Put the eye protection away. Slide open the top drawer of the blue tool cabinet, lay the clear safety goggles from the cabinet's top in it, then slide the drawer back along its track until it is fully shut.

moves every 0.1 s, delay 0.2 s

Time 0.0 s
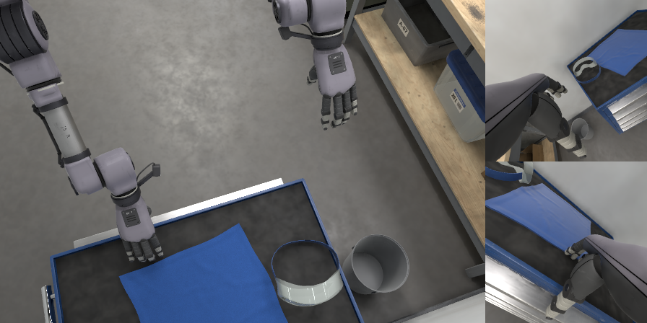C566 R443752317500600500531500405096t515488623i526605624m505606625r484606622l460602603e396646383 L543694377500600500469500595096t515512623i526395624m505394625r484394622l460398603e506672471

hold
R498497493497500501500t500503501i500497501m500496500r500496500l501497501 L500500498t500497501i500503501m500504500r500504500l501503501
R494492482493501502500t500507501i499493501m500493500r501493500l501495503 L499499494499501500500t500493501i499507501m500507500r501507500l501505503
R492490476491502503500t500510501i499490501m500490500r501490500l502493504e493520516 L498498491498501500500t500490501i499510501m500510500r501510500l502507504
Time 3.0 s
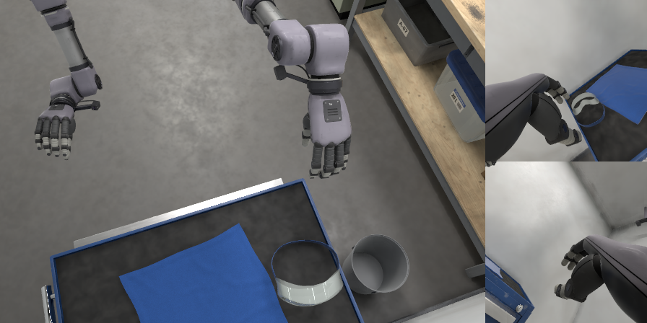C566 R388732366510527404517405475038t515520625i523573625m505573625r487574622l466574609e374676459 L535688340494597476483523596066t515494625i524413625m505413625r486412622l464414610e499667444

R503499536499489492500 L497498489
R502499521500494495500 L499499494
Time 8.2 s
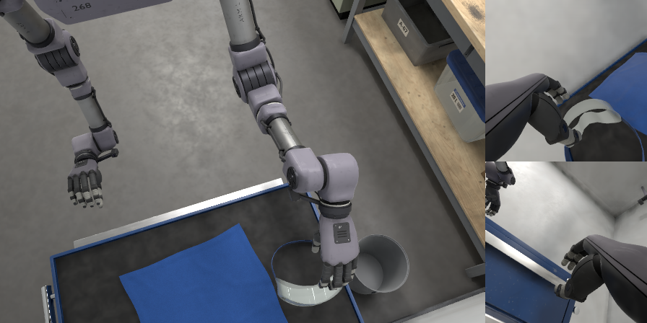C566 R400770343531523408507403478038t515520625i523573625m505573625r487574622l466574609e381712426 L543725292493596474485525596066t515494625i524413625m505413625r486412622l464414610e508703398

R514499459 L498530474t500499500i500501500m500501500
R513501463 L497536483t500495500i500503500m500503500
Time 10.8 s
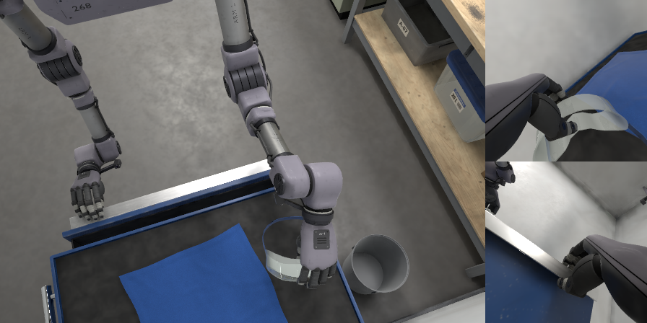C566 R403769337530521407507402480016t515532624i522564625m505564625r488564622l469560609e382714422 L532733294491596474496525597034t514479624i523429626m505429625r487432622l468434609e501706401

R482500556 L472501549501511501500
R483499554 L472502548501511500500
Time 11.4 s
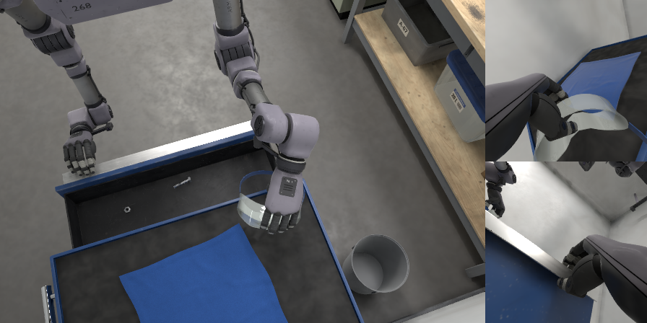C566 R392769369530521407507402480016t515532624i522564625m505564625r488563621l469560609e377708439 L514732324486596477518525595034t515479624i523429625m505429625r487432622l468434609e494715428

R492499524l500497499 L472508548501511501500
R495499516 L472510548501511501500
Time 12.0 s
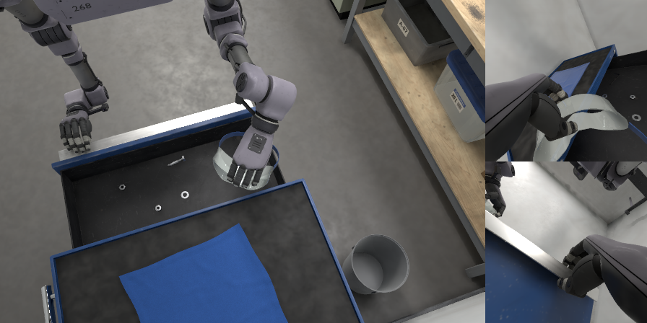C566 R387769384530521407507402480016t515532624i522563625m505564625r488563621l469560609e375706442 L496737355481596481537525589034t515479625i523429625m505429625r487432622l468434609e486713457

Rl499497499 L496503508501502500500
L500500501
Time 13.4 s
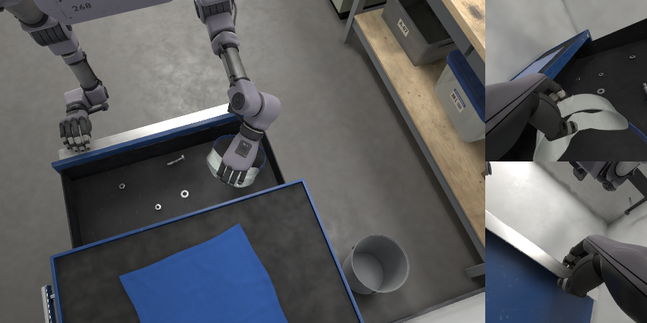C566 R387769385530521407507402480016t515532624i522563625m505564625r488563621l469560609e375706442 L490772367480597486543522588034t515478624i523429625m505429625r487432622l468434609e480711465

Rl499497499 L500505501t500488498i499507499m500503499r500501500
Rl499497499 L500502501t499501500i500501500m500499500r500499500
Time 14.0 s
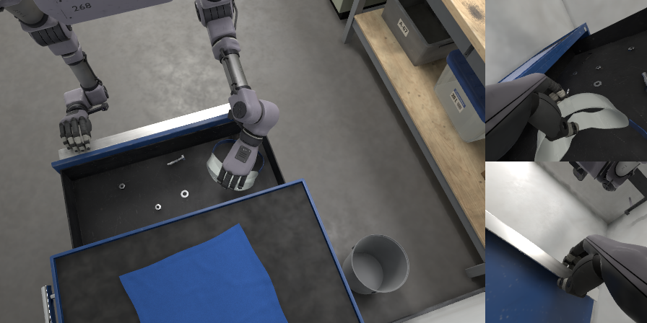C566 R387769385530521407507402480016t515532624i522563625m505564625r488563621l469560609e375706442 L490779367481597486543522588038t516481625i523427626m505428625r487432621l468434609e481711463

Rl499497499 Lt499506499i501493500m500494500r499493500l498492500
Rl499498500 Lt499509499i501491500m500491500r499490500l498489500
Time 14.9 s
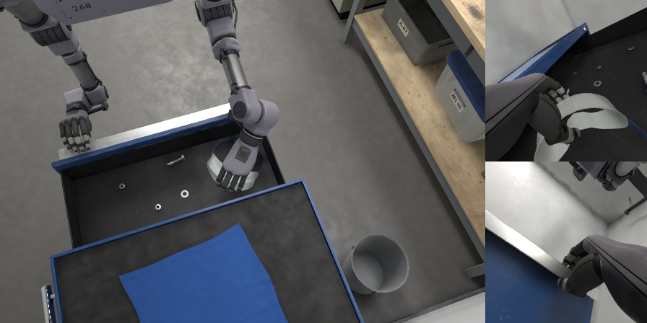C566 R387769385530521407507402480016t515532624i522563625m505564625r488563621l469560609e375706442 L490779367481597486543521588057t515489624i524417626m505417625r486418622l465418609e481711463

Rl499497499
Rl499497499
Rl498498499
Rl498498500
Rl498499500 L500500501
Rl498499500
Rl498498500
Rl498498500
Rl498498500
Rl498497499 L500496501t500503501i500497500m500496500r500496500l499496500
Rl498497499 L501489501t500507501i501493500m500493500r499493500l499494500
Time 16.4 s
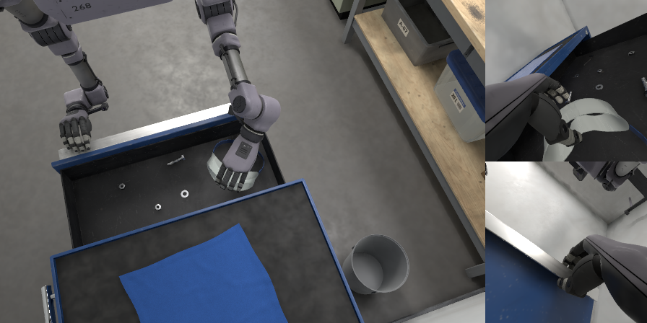C566 R387769385531521407507402480016t515532624i522563625m505564625r488563621l469561609e375706442 L491772367481597486543521588072t515497625i524409626m505409625r485409622l463411609e481711465

R507500479t507539481l498498500 L509453510l499493497
R512500464m500489496l498498500 L515455514
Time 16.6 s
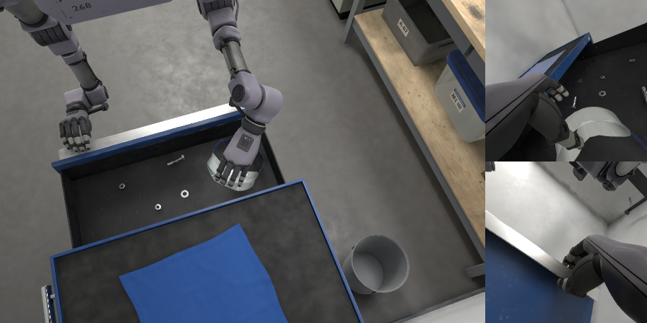C566 R387769384530521407507402480016t515532624i522563625m505564624r488563621l469561609e375706442 L491762369481597486543521588085t515503625i525403626m505403625r485403622l463409608e482710468

R516500451l498498499 L518462517
R518500444l498498499 L518471518
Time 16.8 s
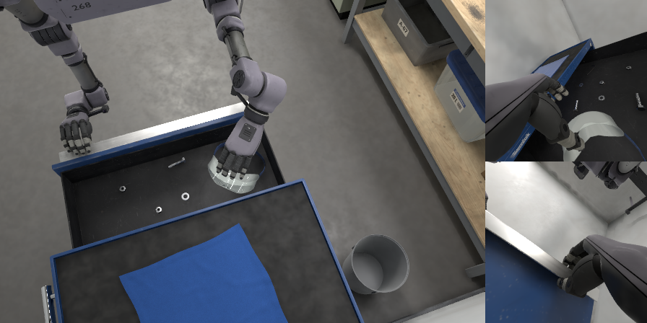C566 R388769381530521407507402480016t515532624i522563625m505564624r488563621l469560609e375706442 L493753371481597486543521588087t515505625i525402626m505402625r485401622l462405607e485708472

R518500442l498498500 L513483514
R519500441l498499500
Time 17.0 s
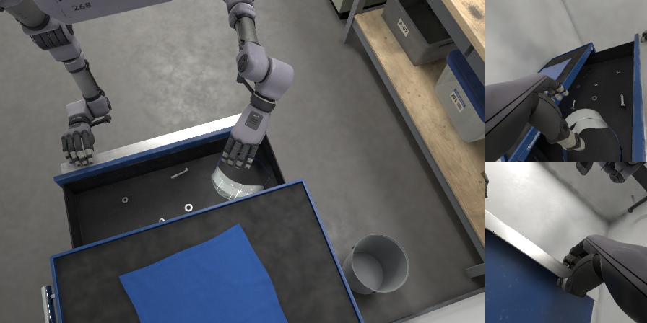C566 R392769371530521407507402480016t515532624i522563625m505564624r488563621l469560609e376707440 L497745375481597486543521588087t515505625i525402626m505402625r485401622l462404606e495705478

R519500440l498499500
R519500441t506539481l498498500 L500500498
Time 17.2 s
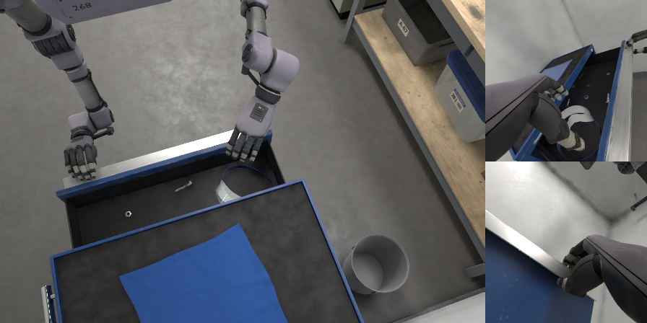C566 R395769360531521407507402480016t515532624i522563625m505564624r488563621l469561609e378709436 L500742378481597486543521588087t515505625i525402626m505402625r485401622l462404606e505699484

R518500444l498498500
R517500447l498498500
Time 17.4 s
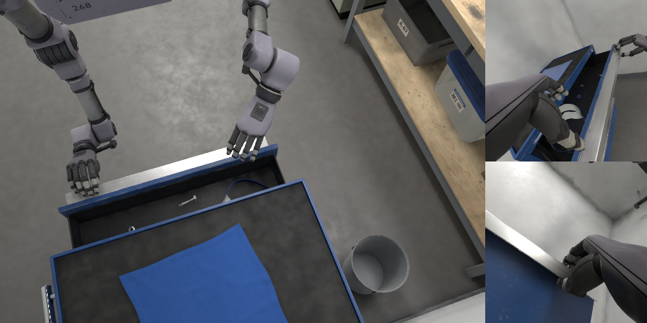C566 R399769348531521407507402480016t515532624i522563625m505564625r488563621l469561609e379711430 L500742378481597486543521588087t515505625i525402626m505402625r485401622l462404606e506698484

R515500453l498498500
R513500459l498498500
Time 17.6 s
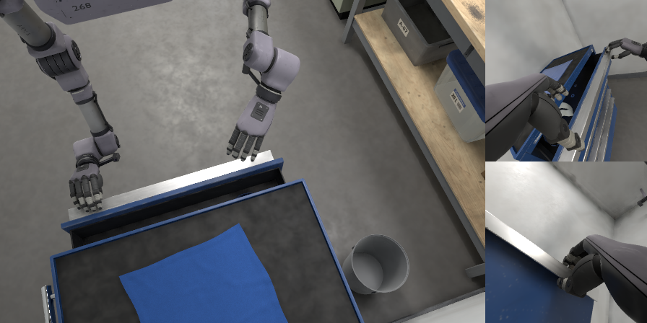C566 R403769337531521407507402481016t515532624i522563625m505564625r488563621l469561609e382713423 L500742378481597486543521588087t515505625i525402626m505402625r485401622l462404606e507698485

R511500466l498498500
R509500472l498497499
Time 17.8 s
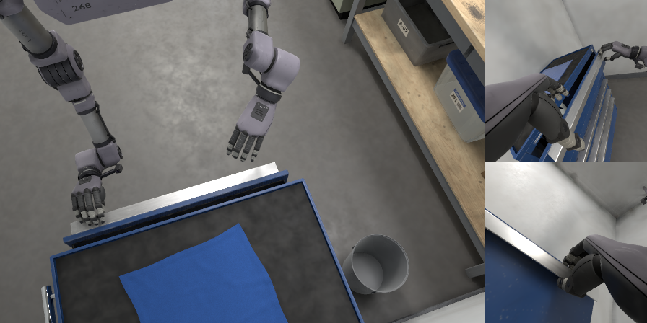C566 R406769328531521407507402480016t515532624i522563625m505564625r488563621l469561609e384715416 L500742378481597486543521588087t515505625i525402626m505402625r485401622l462404606e507698485

R506500479l498497499
R505500485l498497499
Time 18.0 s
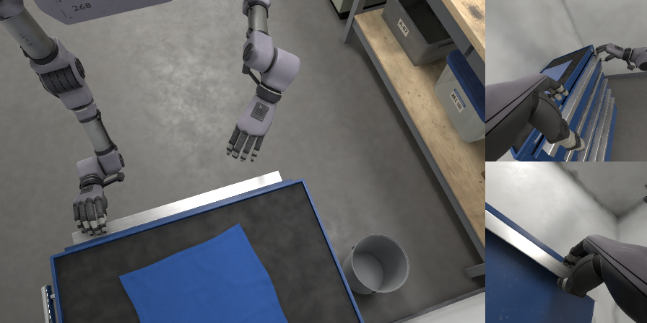C566 R408769322531521407507402480016t515532624i522563625m505564625r488563621l469561609e385715411 L500742378481597486543521588087t515505625i525402626m505402625r485401622l462404606e507698485

R502500492t503521493i499490497m500494498r500498499l499499500
R501500497t500501500i500500501m500500501r500501500l500500501
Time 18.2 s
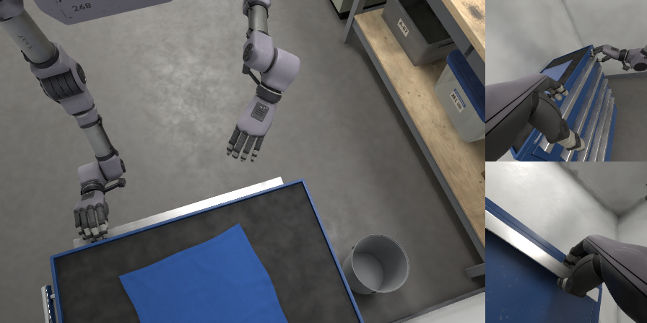C566 R409769318531521407507402480016t515532624i522563625m505564625r488563621l469560609e387715407 L500742378481597486543521588087t515505625i525402626m505402625r485401622l462404606e507698485

R500501498t500499500i500501500m500501500l500501500
R500502500m500501500r500501500l500501500
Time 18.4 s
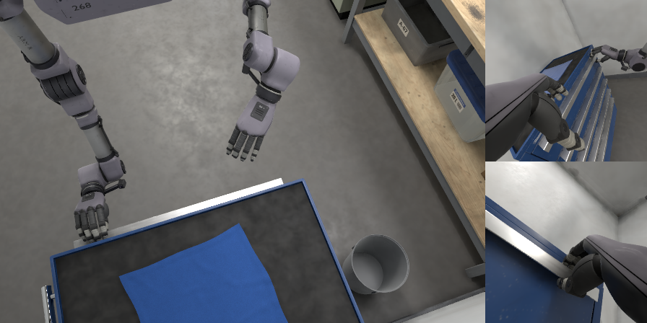C566 R409769318531521407507402480017t515531624i522563625m505564625r488563621l469560609e387715406 L500742378481597486543521588087t515505625i525402626m505402625r485401622l462404606e507698484

Rt500500499i500501499m500501499r500501500l500502500
Rm500501500r500502500
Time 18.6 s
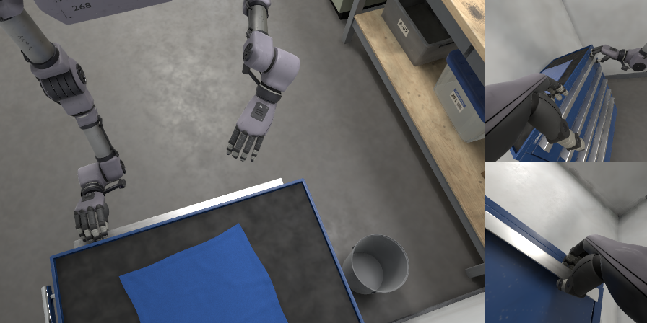C566 R409769318530521407507402480020t515530624i522565625m505565625r488564621l469561609e387715406 L500742378481597486543521588087t515505625i525402626m505402625r485401622l462404606e507698485

Rt500496500i500504500m500505500r500505500l499505500
Rt500491500i501509500m500509500r499508500l498509500
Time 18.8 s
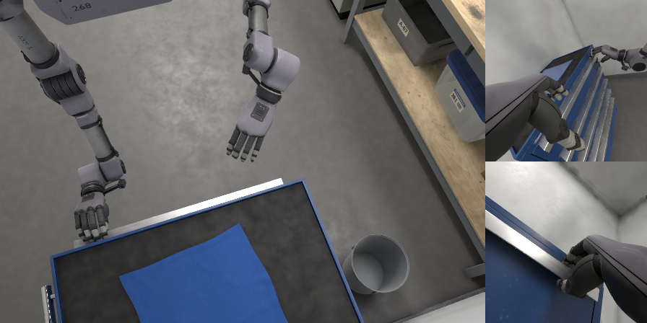C566 R409769318530522407507402479021t515530624i522566625m505566625r488565621l469562609e387715407 L500742378481597486543521588087t515505625i525402626m505402625r485401622l462404606e507698484

Ri501510500m500510500l498509500
Rt500495500i500505500m500504500r500504500l499507500
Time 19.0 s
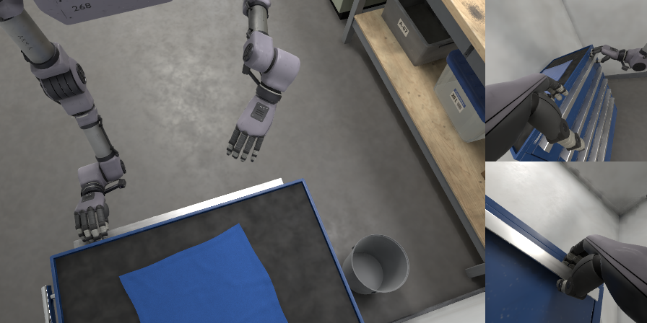C566 R409769318530522407507402479025t515528624i522568625m505568625r487568621l468564609e387715407 L500742378481597486543521588087t515505625i525402626m505402625r485401622l462404606e507698484

R499500502t500498500l499504500
R497500508t500495501i500502501m500502501r500504500l499506500
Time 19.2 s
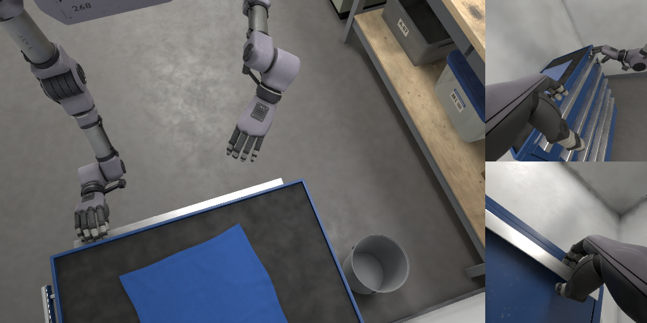C566 R409769318530522407507403479038t515522624i523575625m505575625r487573621l467571609e387715407 L500742378481597486543521588087t515505625i525402626m505402625r485401622l462404606e507698484

R495500516t500492501i501506501m500506501r499507500l498508500
R491500529t500492500i501506500r499508500
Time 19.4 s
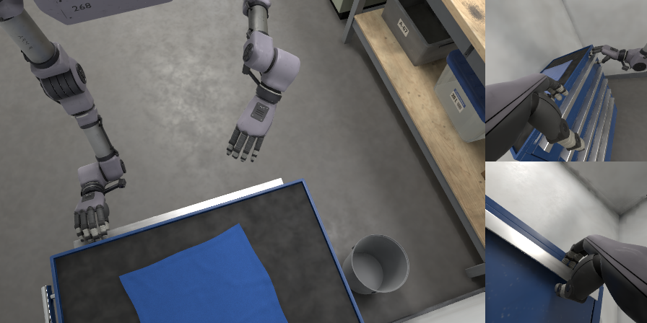C566 R409769318530522407507403479038t515521624i523575625m505575625r487573621l466573609e387715407 L500742378481597486543521588087t515505625i525402626m505402625r485401622l462404606e507698484

R488498539m500504500l499505500
R486497543
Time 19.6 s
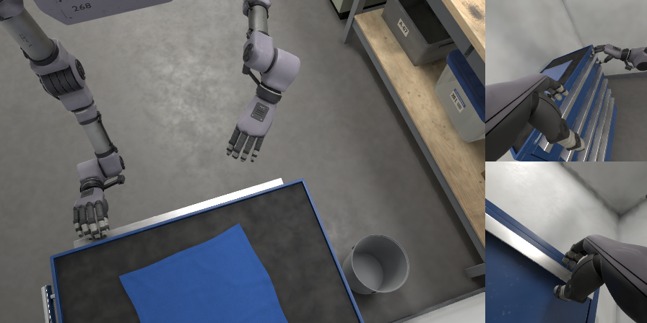C566 R407769322530522407507403479047t515516625i523579626m505579626r486578621l465579609e386715410 L500742378481597486543521588087t515505625i525402626m505402625r485401622l462404606e507698484

R488497538
R493497523
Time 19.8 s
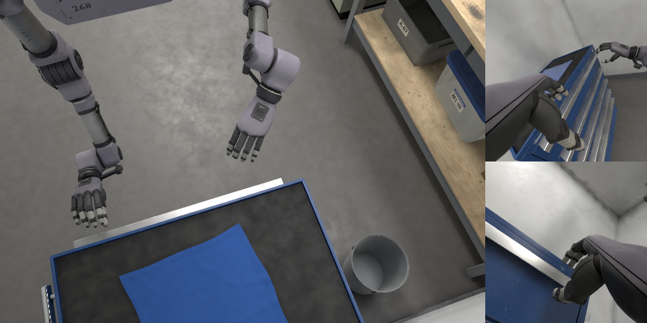C566 R405769331530523408507403478053t515513624i524581625m505581626r486581621l465581609e384714417 L500742378481597486543521588087t515505625i525402626m505402625r485401622l462404606e507698484

hold
hold
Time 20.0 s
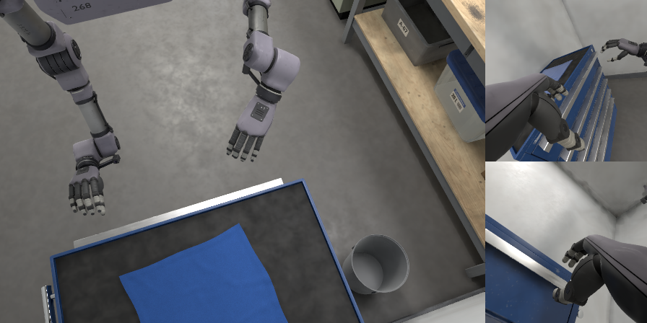C566 R402768339530523408507403478053t515512624i524581625m505581626r486582621l465582609e382713424 L500742378481597486543521588087t515505625i525402626m505402625r485401622l462404606e507698484

hold
hold
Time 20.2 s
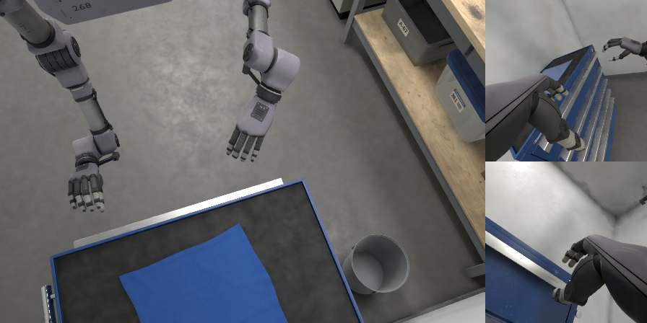C566 R402768339530522407507403479053t515512624i524581625m505581626r486582621l465582609e381713426 L500742378481597486543521588087t515505625i525402626m505402625r485401622l462404606e507698484

hold
hold
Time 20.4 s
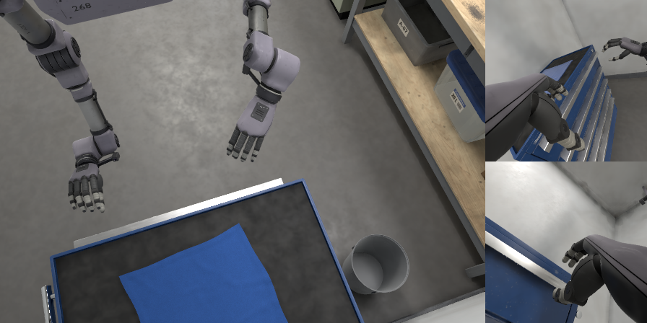C566 R402768339530522407507403479053t515512624i524581625m505581626r486582621l465582609e381713426 L500742378481597486543521588087t515505625i525402626m505402625r485401622l462404606e507698484

hold
hold
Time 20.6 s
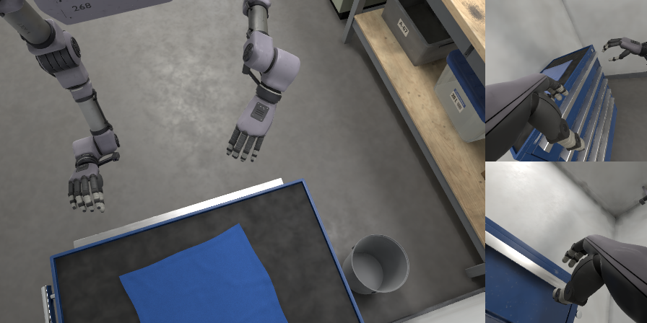C566 R402768339530522407507403479053t515512624i524581625m505581626r486582621l465582609e381713426 L500742378481597486543521588087t515505625i525402626m505402625r485401622l462404606e507698484

hold
hold
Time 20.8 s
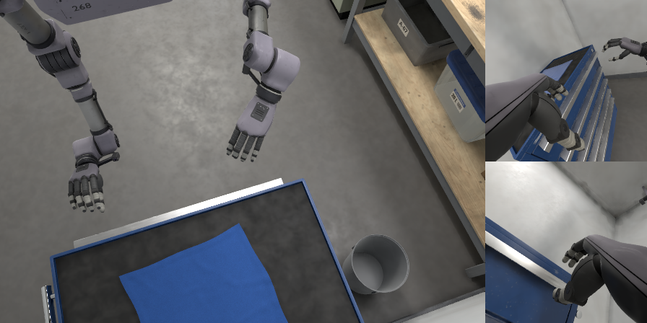C566 R402768339530522407507403479053t515512624i524581625m505581626r486582621l465582609e381713426 L500742378481597486543521588087t515505625i525402626m505402625r485401622l462404606e507698485

hold
hold
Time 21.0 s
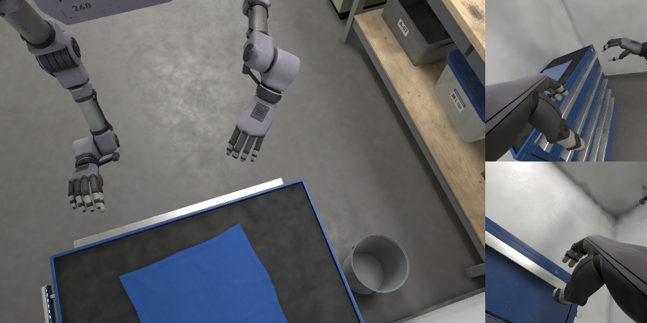C566 R402768339530522407507403479053t515512624i524581625m505581626r486582621l465582609e381713426 L500742378481597486543521588087t515505625i525402626m505402625r485401622l462404606e507698484

hold
hold
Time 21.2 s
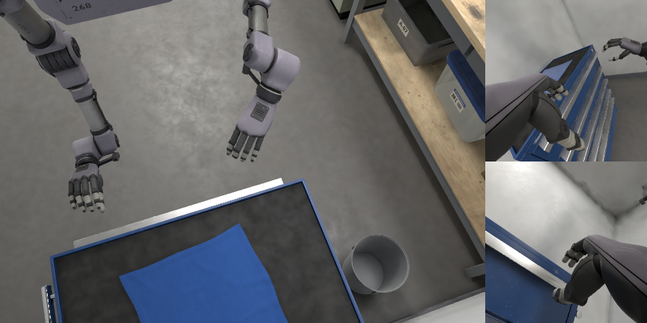C566 R402768339530522407507403479053t515512624i524581625m505581626r486582621l465582609e381713426 L500742378481597486543521588087t515505625i525402626m505402625r485401622l462404606e507698484

done
